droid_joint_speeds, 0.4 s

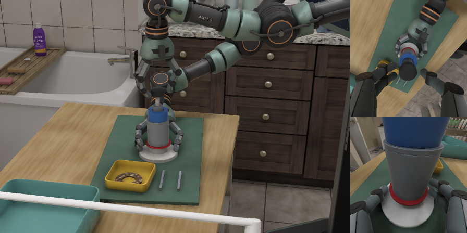R joints 37 -8 37 64 -58 -10, 660 47 34, 33 85 -41, 94 -32 11, 84, tips 0 -51 145, 12 50 146, -12 50 147. L joints 66 -19 40 -8 -107 16, 658 48 207, 0 0 -100, -100 -2 0, 48, tips 0 33 145, 12 -32 147, -12 -32 147. Torso joints 746. Base. Camera 1071 1344 757, -30 -85 -42, -94 34 0

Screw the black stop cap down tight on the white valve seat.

[0.00, 0.00, 0.00, 0.00, 0.00, 0.00, 0.34, 0.000, 0.000, 0.000, 0.000, 0.000, 0.000, 0.000, 0.000, 0.000, 0.03, 0.00, -0.06, 0.02, 0.02, 2.17, 0.63, 0.000, 0.000, 0.000, 0.000, 0.000, 0.000, 0.000, 0.000, 0.000, 0.000, 0.000, 0.000, 0.000]
